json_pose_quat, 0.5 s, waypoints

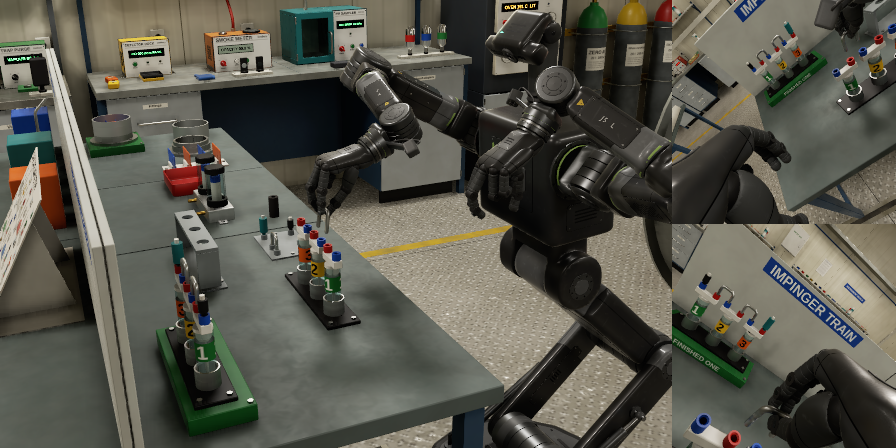R 544 40 217, 40 0 -92, 92 0 40, 4, tips 16 34 125, 24 52 126, 7 55 125, -10 41 61, -21 40 55. L 308 275 256, 0 0 -100, -100 0 0, 56, tips 15 -11 125, 24 -82 125, 7 -82 125, -10 -40 66, -21 -39 60. Base. Camera 1013 1321 706, -34 -87 -36, -93 37 -3
{"right": {"position": [0.544, 0.040, 0.217], "rotation": [0.147, 0.693, 0.691, 0.144], "gripper": 0.004, "thumb": [0.016, 0.034, 0.125], "index": [0.024, 0.052, 0.126], "middle": [0.007, 0.055, 0.125], "ring": [-0.010, 0.041, 0.061], "little": [-0.021, 0.040, 0.055]}, "left": {"position": [0.308, 0.275, 0.256], "rotation": [0.000, -0.707, 0.707, 0.001], "gripper": 0.056, "thumb": [0.015, -0.011, 0.125], "index": [0.024, -0.082, 0.125], "middle": [0.007, -0.082, 0.125], "ring": [-0.010, -0.040, 0.066], "little": [-0.021, -0.039, 0.060]}, "base": [0.000, 0.000, 0.000]}

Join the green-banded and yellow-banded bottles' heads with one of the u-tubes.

{"right": {"position": [0.545, 0.040, 0.200], "rotation": [0.093, 0.725, 0.675, 0.102], "gripper": 0.000, "thumb": [0.017, 0.039, 0.124], "index": [0.023, 0.048, 0.125], "middle": [0.006, 0.053, 0.125]}, "left": {"position": [0.309, 0.275, 0.256], "rotation": [0.000, -0.707, 0.707, 0.002], "index": [0.024, -0.083, 0.125], "ring": [-0.010, -0.040, 0.065]}}
